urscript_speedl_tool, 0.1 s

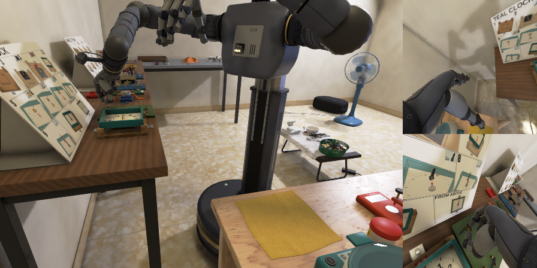R -339 245 814, 0 100 0, -71 0 70, 5, tips 18 32 107, 18 59 108, 6 45 62, -10 42 56, -22 41 51. L -35 13 526, 0 100 0, 69 0 72, 96, tips 15 12 123, 21 -106 124, 4 -106 125, -13 -107 122, -28 -104 102. Base. Camera 1166, 1 40 92, 100 -2 0

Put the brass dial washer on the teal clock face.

speedl(in_tool([0.008, -0.147, -0.008, -0.01, 0.00, -0.68]), a=5) # right
rq_move(255) # right
set_thumb([0.000, 0.000, 0.000]) # right
set_index([0.000, 0.000, 0.000]) # right
set_middle([0.000, 0.000, 0.000]) # right
set_ring([0.000, 0.000, 0.000]) # right
set_little([0.000, 0.000, 0.000]) # right
speedl(in_tool([0.000, 0.000, 0.000, 0.00, 0.00, 0.00]), a=5) # left
rq_move(0) # left
set_thumb([0.000, 0.000, 0.000]) # left
set_index([0.000, 0.000, 0.000]) # left
set_middle([0.000, 0.000, 0.000]) # left
set_ring([0.000, 0.000, 0.000]) # left
set_little([0.000, 0.000, 0.000]) # left
set_base([0.000, 0.000, 0.00])
